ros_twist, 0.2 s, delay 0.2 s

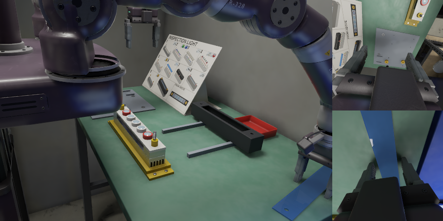R 562 -347 6, 0 0 -100, 20 -98 0, 63. L 343 248 264, 0 0 -100, -100 -1 0, 94. Base. Camera -18 -623 405, 44 81 -39, 89 -46 5

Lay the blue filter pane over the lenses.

right_twist: {linear: {x: 0.000, y: 0.000, z: 0.000}, angular: {x: 0.00, y: 0.00, z: 0.00}}
right_gripper: {position: 0.035}
left_twist: {linear: {x: 0.000, y: 0.000, z: 0.000}, angular: {x: 0.00, y: 0.00, z: 0.00}}
left_gripper: {position: 0.094}
cmd_vel: {linear: {x: 0.000, y: 0.000}, angular: {z: 0.00}}
